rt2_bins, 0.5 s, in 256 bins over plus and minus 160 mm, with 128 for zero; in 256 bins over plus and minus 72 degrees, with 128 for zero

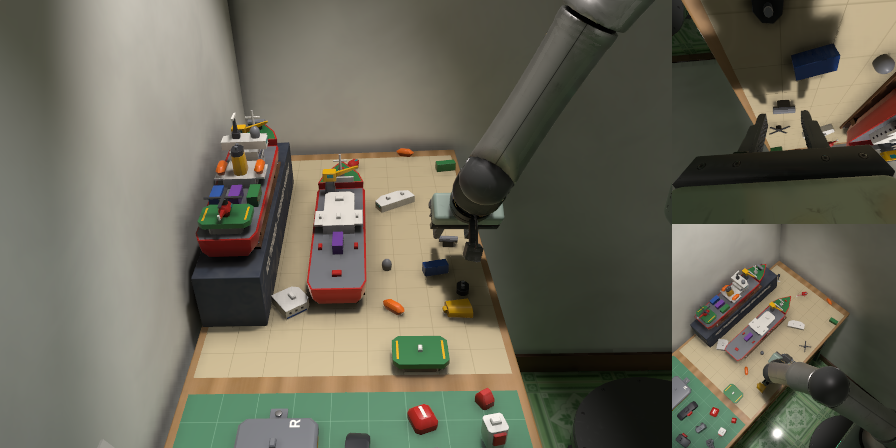R 515 -27 44, 10 -58 -81, 100 6 8, 44. Camera 660 850 649, 6 -83 -55, -100 -3 -6

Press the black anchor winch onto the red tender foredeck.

0 130 114 141 181 136 115 145
